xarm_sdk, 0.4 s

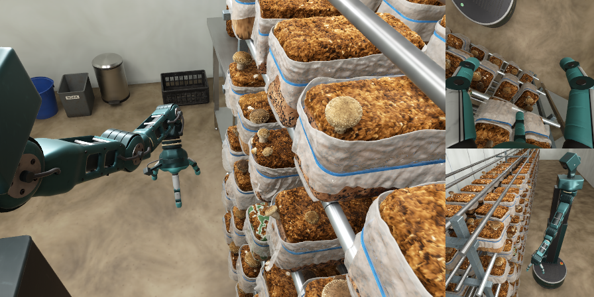R 475 -232 922, 0 0 -100, 100 0 0, 148, tips 0 -84 153, 73 42 153, -73 42 153. Camera -291 -259 1788, 72 -12 -68, -16 -99 0
arm.set_servo_cartesian([474.9, -232.4, 922.4, 180.0, 0.0, 90.0])
arm.set_gripper_position(850)
arm.move_thumb(0.0, -84.1, 152.6)
arm.move_index(72.7, 42.0, 152.6)
arm.move_middle(-72.7, 42.0, 152.6)

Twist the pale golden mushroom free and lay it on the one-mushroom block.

arm.set_servo_cartesian([477.7, -235.0, 918.3, 178.9, 2.8, 94.5])
arm.set_gripper_position(757)
arm.move_thumb(0.0, -72.1, 152.5)
arm.move_index(62.7, 36.0, 152.6)
arm.move_middle(-62.7, 36.0, 152.6)
